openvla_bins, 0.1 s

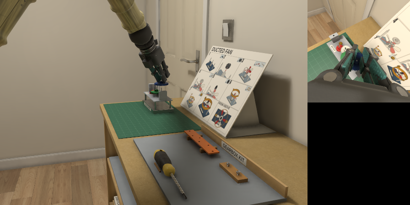R 36 -113 1262, 37 62 69, 81 14 -57, 17. Base. Camera 360, -1 -97 -25

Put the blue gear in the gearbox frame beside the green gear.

128 130 129 128 128 128 24 128 128 128
